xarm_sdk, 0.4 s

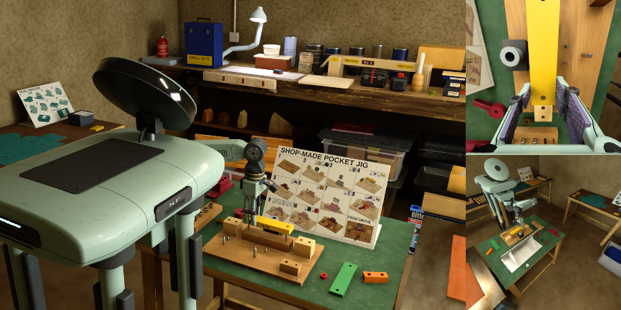R 580 -83 944, 0 0 -100, -100 -2 0, 41. Base. Camera -629 -658 1691, 82 45 -36, 49 -87 2
arm.set_servo_cartesian([580.1, -83.2, 943.8, -179.8, -0.1, -88.9])
arm.set_gripper_position(291)
base.move(0.0, 0.0, 0.0)

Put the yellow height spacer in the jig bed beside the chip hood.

arm.set_servo_cartesian([580.1, -83.3, 928.0, -179.8, -0.2, -88.9])
arm.set_gripper_position(226)
base.move(0.0, 0.1, 0.0)
